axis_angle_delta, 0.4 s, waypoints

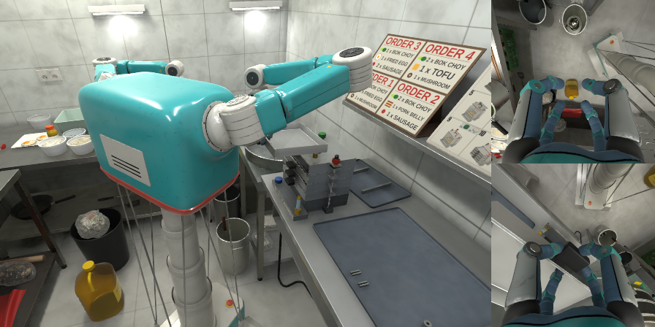R 284 -161 319, -4 -8 -100, 66 75 -8, 37, tips 0 -27 122, 20 0 122, 0 24 122, -23 0 123. L 359 325 275, 0 0 -100, 24 -97 0, 40, tips 0 26 123, 26 0 123, 0 -27 123, -27 0 123. Base. Camera -446 -636 746, 69 51 -52, 58 -81 -2

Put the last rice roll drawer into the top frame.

right position: -2.0 7.7 -9.6; rotation: 0.37 -0.76 0.53 6.0; gripper: 2.3; thumb: 0.0 3.2 -1.9; index: -3.9 0.1 -3.0; middle: 0.0 -4.2 -3.2; ring: 4.3 0.0 -3.6
left position: 0.0 0.0 0.0; gripper: 4.0; thumb: 0.0 0.0 0.0; index: 0.1 0.0 0.0; middle: 0.0 0.0 0.0; ring: 0.0 0.0 0.0
base: 0.0 0.0 0.0
